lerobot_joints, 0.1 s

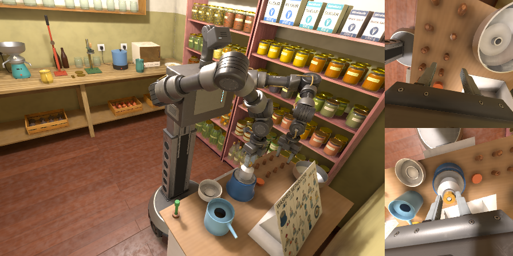R joints 125 -8 -130 105 -39 23 -159, 454 3 1060, 0 0 -100, 0 100 0, 33. L joints 102 41 -116 112 -70 2 75, 481 294 985, 0 0 -100, 100 9 0, 58. Torso joints 813. Base. Camera 817 -680 1685, -64 54 -55, 59 80 11
{"right_j1.pos": 124.6, "right_j2.pos": -8.5, "right_j3.pos": -129.6, "right_j4.pos": 104.8, "right_j5.pos": -39.2, "right_j6.pos": 23.1, "right_j7.pos": -158.6, "right_grip.pos": 30, "left_j1.pos": 102.3, "left_j2.pos": 40.7, "left_j3.pos": -116.1, "left_j4.pos": 112.1, "left_j5.pos": -70.0, "left_j6.pos": 2.1, "left_j7.pos": 75.0, "left_grip.pos": 52, "t1.pos": 813.1, "forward.pos": 0.0, "left.pos": 0.0, "turn_left.pos": 0.0}

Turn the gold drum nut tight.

{"right_j1.pos": 124.8, "right_j2.pos": -8.5, "right_j3.pos": -129.5, "right_j4.pos": 104.8, "right_j5.pos": -39.2, "right_j6.pos": 23.2, "right_j7.pos": -158.5, "right_grip.pos": 25, "left_j1.pos": 102.3, "left_j2.pos": 40.7, "left_j3.pos": -116.1, "left_j4.pos": 112.2, "left_j5.pos": -70.0, "left_j6.pos": 2.1, "left_j7.pos": 75.0, "left_grip.pos": 52, "t1.pos": 813.1, "forward.pos": 0.0, "left.pos": 0.0, "turn_left.pos": 0.0}
